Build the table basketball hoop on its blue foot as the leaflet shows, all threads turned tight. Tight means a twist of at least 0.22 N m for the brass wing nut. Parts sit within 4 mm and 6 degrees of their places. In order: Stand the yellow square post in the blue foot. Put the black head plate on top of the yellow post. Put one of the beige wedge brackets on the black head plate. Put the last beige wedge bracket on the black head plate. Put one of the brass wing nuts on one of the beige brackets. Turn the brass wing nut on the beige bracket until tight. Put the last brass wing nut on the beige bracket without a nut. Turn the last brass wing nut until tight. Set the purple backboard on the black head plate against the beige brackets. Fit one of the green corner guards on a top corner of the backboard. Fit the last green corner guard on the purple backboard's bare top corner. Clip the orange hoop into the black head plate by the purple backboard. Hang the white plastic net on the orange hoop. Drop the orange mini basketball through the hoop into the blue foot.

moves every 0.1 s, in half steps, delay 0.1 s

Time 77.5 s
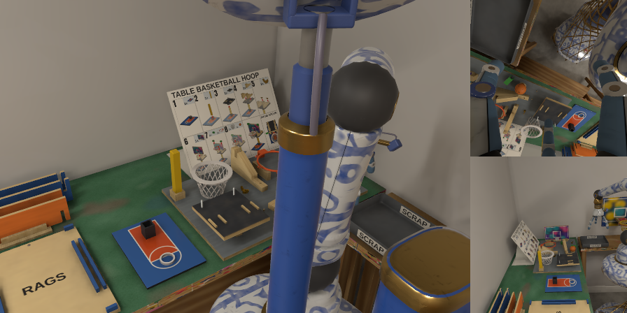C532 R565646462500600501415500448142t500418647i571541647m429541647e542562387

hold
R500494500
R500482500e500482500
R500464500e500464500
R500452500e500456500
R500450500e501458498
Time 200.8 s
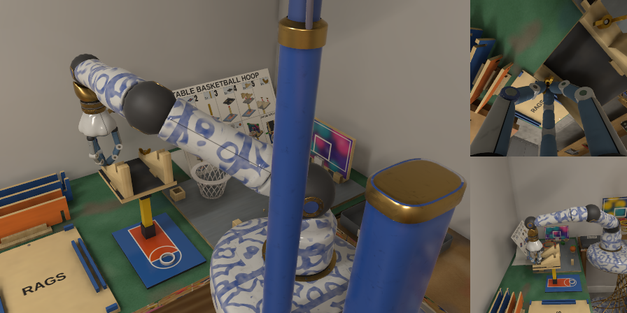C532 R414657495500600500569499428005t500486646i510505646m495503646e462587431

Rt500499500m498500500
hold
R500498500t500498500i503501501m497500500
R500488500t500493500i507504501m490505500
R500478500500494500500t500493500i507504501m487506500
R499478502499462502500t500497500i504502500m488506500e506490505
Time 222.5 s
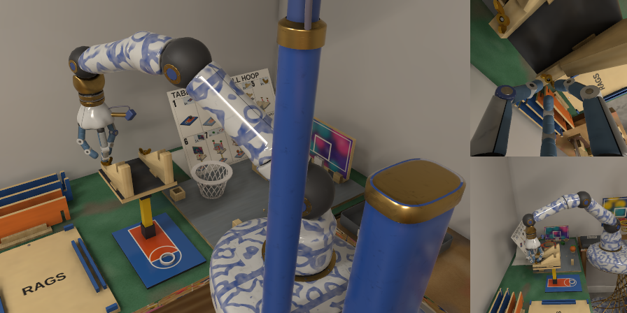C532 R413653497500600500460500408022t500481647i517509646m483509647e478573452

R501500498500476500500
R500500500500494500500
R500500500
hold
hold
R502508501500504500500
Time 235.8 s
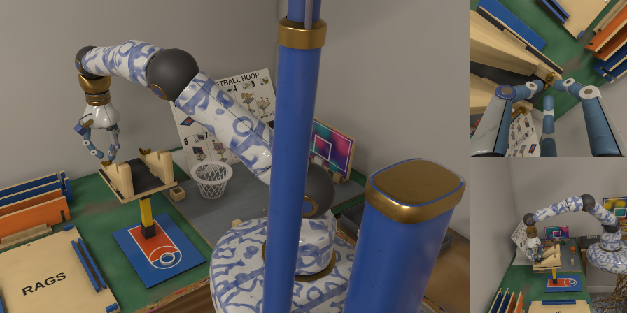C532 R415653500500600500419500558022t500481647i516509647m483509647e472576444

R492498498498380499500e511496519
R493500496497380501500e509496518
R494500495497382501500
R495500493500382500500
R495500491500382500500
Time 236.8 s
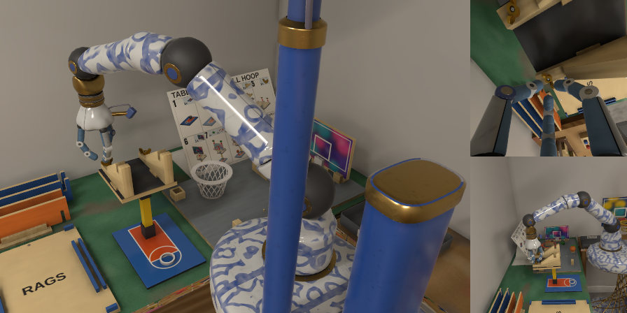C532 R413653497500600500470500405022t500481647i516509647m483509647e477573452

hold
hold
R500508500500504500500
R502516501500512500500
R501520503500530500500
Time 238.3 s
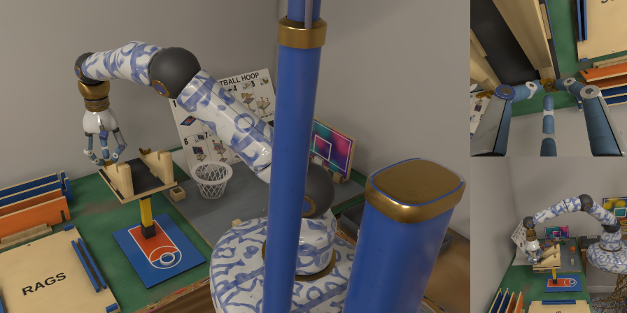C532 R415657500500600500407499537023t500481646i518510647m483509647e472577444

R509498500500606500500
R509500495501606498500i497500499e487508476
R507500495503606499500e486510473
R505500494502606501500t500500501i497500499e488508474
R505500494502608501500i497499499
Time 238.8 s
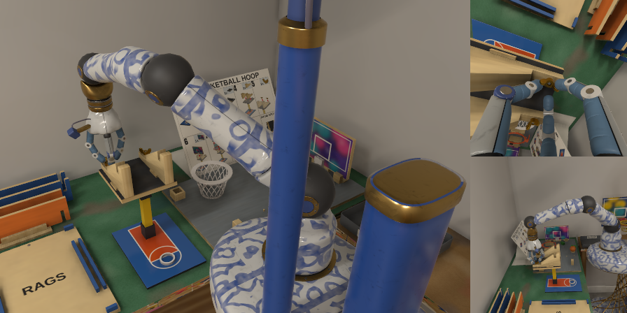C532 R417657499500600500480500598023t500481646i518510647m483509647e469578438

R504500493500608500500i496499499
R502500492500602500500
R501498494502582501500
R501498494502558501500t500500499
R501492498500522500500
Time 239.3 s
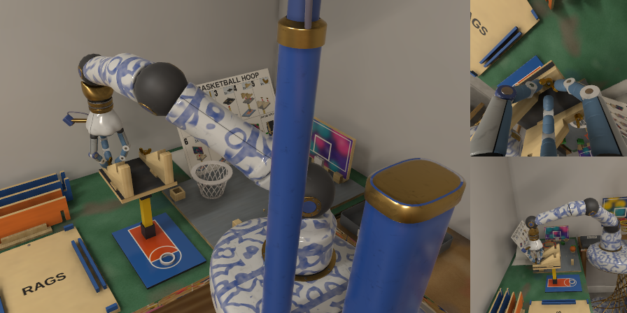C532 R417657497500600500563500578023t500481647i517509647m483509647e467580434

R502484501500488500500
R500478504500458500500e506494505
R500480504498434499500i497500499e508494511
R498488508498408499500i501500500
R497496510500390500500
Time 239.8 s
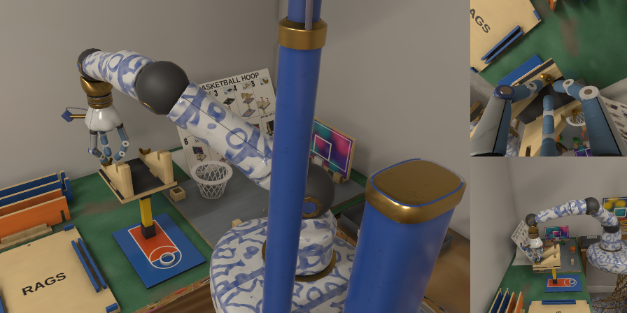C532 R417653498500600500536500593021t500481646i514509646m483509647e469578436

R497500510500382500500i502500501
R495500506498382499500
R493500505498382499500e507496521
R491500505498380499500e506498519
R490500502500380500500e508496520
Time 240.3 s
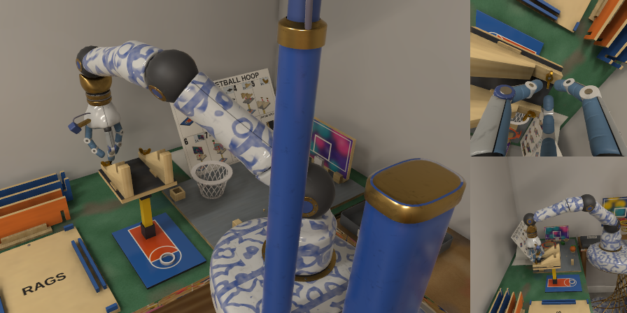C532 R416653500500600500434500575022t500481646i516509647m483509647e471576443

R491500500499382502500e510496521
R491498496498382499500
R491498496498382499500
R494500495498382499500
R496500494498380499500
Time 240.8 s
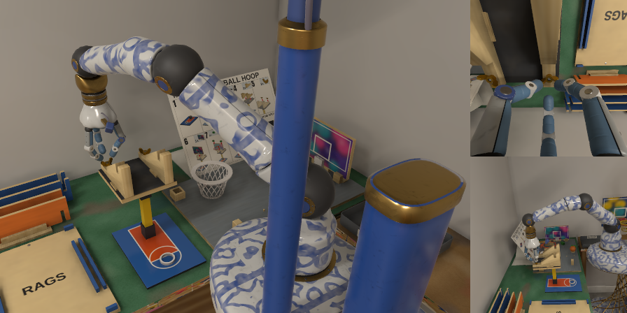C532 R413653499500600500403500474022t500481646i516509647m483509647e474575448

R496498489500380500500e511492510
R498498490499386502500e510490507
R499500493497416501500
R502500496498448499500
R501500498500476500500
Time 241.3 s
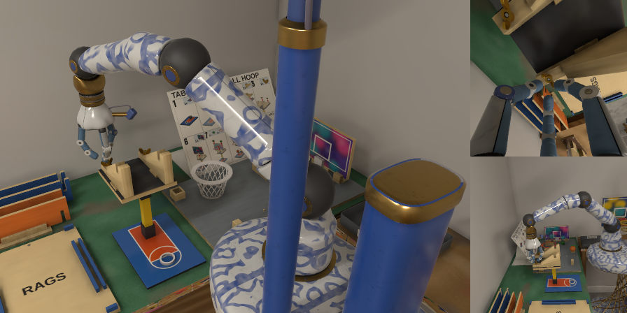C532 R413653497500600499464499407022t500481646i516509647m483509647e477573451

hold
R500500500500500500500
hold
R500502500
R501510498500504500500
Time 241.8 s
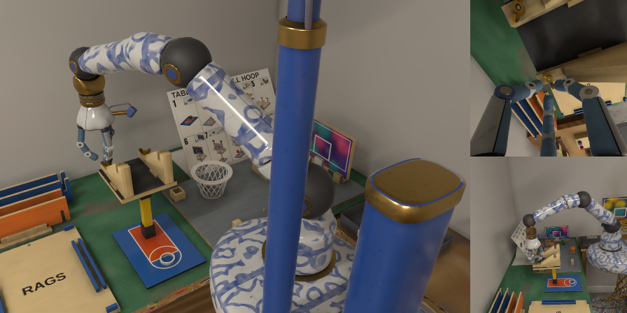C532 R413653497500600500471500404022t500481646i516509647m483509647e477573451

R500518500500510500500
R499520502501526498500
R500516504503544499500t500502500i498499500m502499500
R502510505502558501500t500503499i496498498m504498498
R503502504500568500500t500508497i489494495m510494495
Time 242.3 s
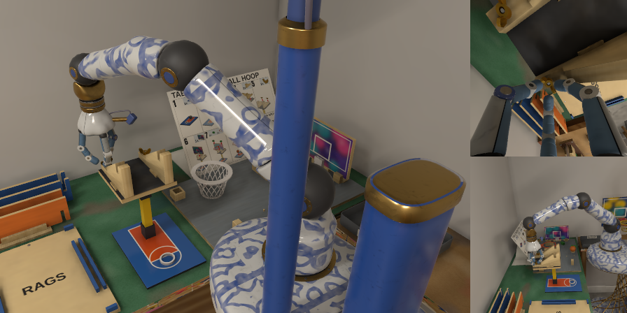C532 R413658498501600500448501414020t500482646i515509647m484509647e475575450

R504500506500576500500t500501499i498499499m502499499
R502500505502580501500t500504499i494496498m504498499
R503498504502572501500i494496497e490504484
R504498502500558500500t500502500i495497498m501500500
R504500502500546500500t500501499i496498498m499501500
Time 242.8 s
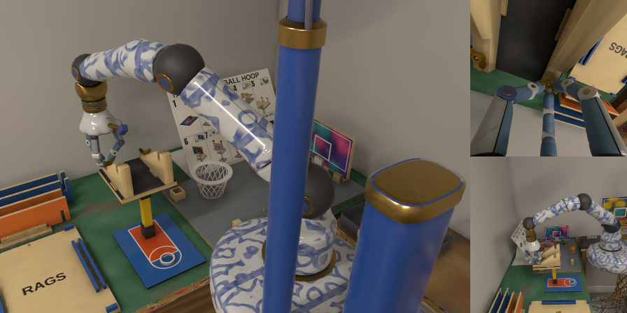C532 R413658499500600500406500465012t500485646i514507646m491505644e473576447

R503500504500542500500t500500499m498501501
R504500502500542500500i496499498
R502500501500542500500
R502498501502540501500t500502500i493498497m501499499
R504498502502540501500t500504499i490496496m504498498
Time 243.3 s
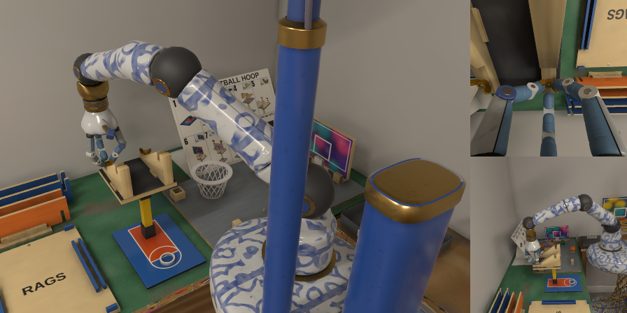C532 R414658500500600499400500505015t500485645i516507647m489506645e472577446

R504500500500542500500t500505498i488495495m505497497
R503500499500542500500
R502500501500540500500t500503498i489496495m501499499
R503498499500540500500t500502499i490497496m499501501
R503500499500542500500t500501499i490498496m498501501
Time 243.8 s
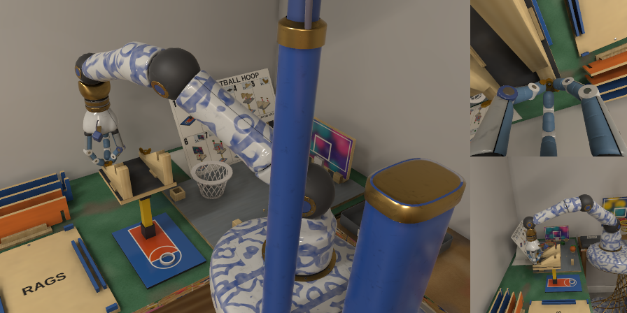C532 R415658500500600499409500541011t500486645i517506647m494504642e472577445

R504500500501540498500i490498496e491506487
R503500499501530498500t500501500m498501501
R501500498500522500500t500502500i487497495m501500500
R502498501500516500500t500503499i484496494m502499499
R502498501500514500500i484497494
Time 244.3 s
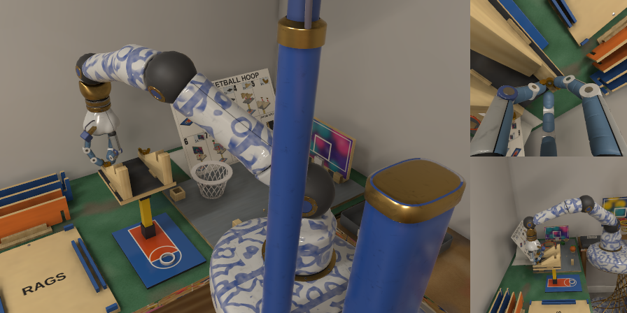C532 R415658500500600499424500565014t500487645i521506647m492505643e470577443

R500500500500514500500t500502499i485498495m500499500
R501500498503516499500t500500499i486499496m498501501
R501500498503516499500i487499496
R501498498500516500500t500499500i487499496m497502501
R503498499498514499500t500501500i486499495m499501500
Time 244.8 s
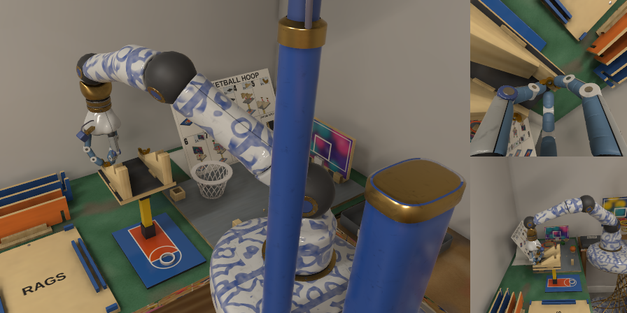C532 R416658500500600500432500574015t500486644i522505648m492505643e470577442

R501498498500514500500t500502499i483498494m502499499
R501500498500516500500t500503499i482498494m504498499
R501500498500516500500m503498499
R500498500501516498500
R500498500501516498500t500501499i483499494m499501500
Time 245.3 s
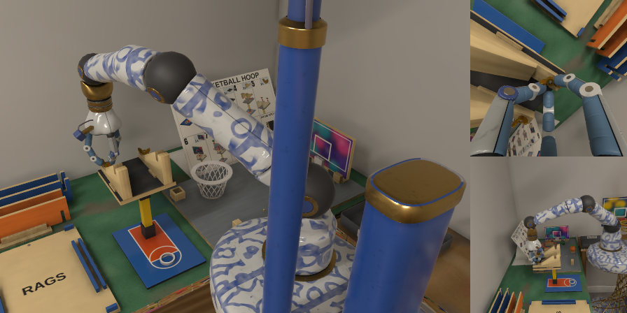C532 R416658500499600500442500581013t500487645i523505648m494504642e470577441

R500498500500516500500t500500499i485500495m497502501
R500500500500500500500t500499500i486501496m496502502
Ri485501496
hold
hold
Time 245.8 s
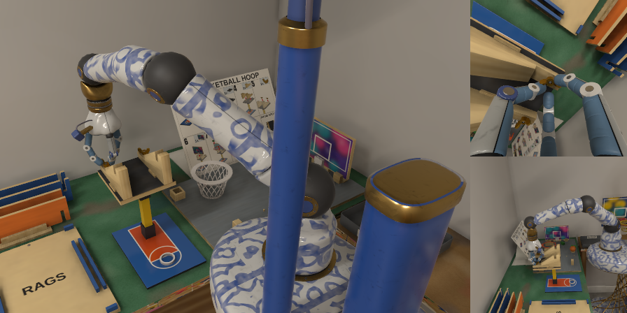C532 R416658500500600500445500583017t500487645i523505648m490505644e470577441

hold
R500498500500500500500i487498496
R500496500500490500500t500498501i487500497m499501501
R500494500500480500500t500495501i491502497m495503501
R498486499500482500500t500493502i496504499m492505502
R498474499500490500500i496505499
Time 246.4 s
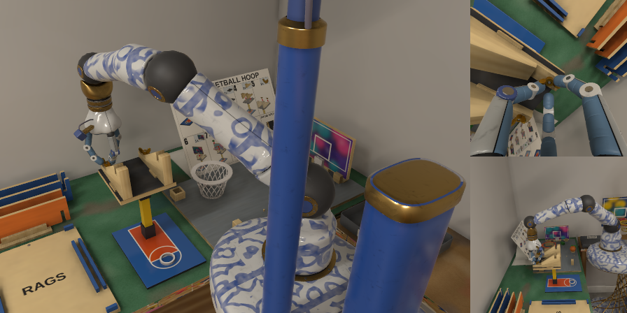C532 R416657500499600500436500577021t500483645i522505647m486508645e471577442

R500460500501498498500t500489501i501508499m491505501
R506450505500508500500t500484501i506510499m489506501
R533456528500524500500t500485500i511509500m487508501
R567470553498536499500t500491500i509506500m490506500
R591486568498542499500e524480519
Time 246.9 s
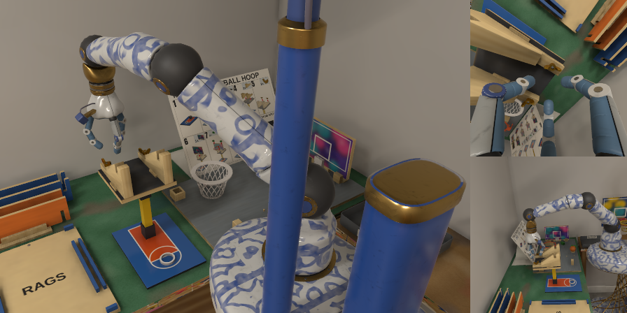C532 R423646505500600500447500585053t500465647i529517647m471517647e475573444

R603498571500544500500e525482517
R609504568501542498500e526482520
R613506565501542498500e526484524
R610506566500538500500e523490529
R608506569500532500500
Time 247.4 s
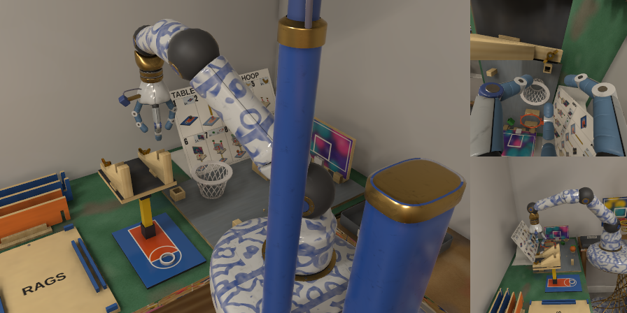C532 R452647524499600499483500599057t500464647i531518646m469518646e482568450

R608506571501530498500
R607506568501530498500
R608506567501530498500
R611506564501530498500e523514549
R613506560501530498500e524514550
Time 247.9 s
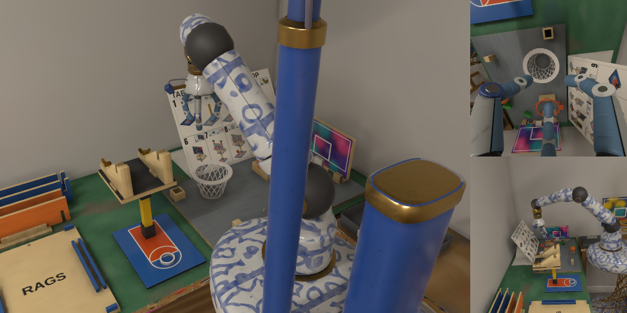C532 R481649543500600499511501599057t500464647i531518646m469518646e489570464

R616506555500530500500e529514550
R616506549500530500500e533514550
R620506546501530498500e538516550
R622506542503530499500e542516550
R622506538503528499500e545518549
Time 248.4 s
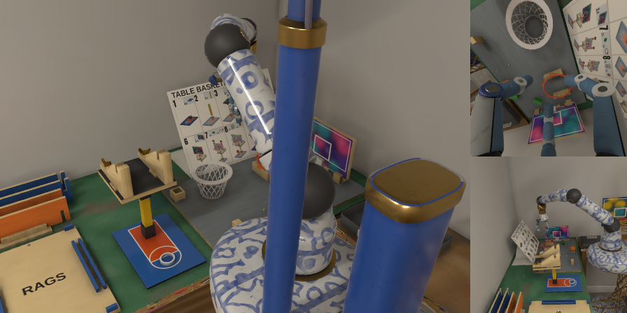C532 R513651556500600499539501592057t500464647i531518646m469518646e498574478

R621506535500528500500e549522549
R624506534500530500500
R624506533501530498500
R623506532501530498500
R623506532501530498500
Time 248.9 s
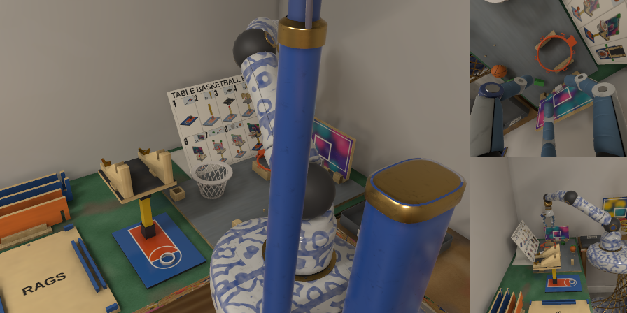C532 R546652565500600499562501578057t500464647i531518646m469518646e515581492

R622508534503530499500
R618514532503530499500
R611520528501528498500
R581530522500524500500
R548536515502520501500
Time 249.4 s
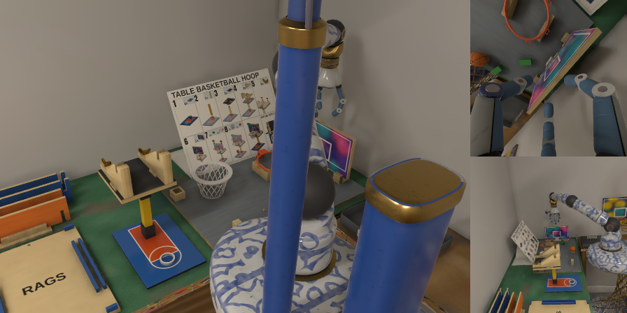C532 R576657573500600499581501559057t500464647i531518646m469518646e538595502

R521526506503512499500
Re494508504
hold
hold
R493514501
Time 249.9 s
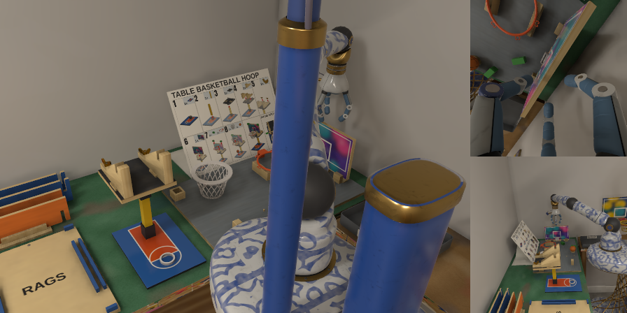C532 R579660574500600500584500555057t500464647i531518646m469518646e539598503

R487530503500498500500
R489540504
R495542502500498500500
R498536499
R498526499
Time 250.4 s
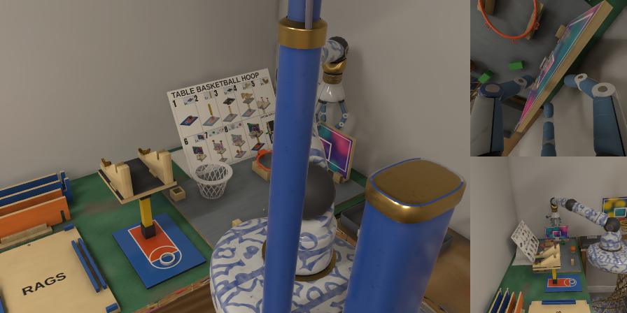C532 R577670575500600500583500556057t500464647i531518646m469518646e537600504

R500514500
hold
hold
Rt500503500i498499500m502499500
Rt500506500i496498500m504498500
hold
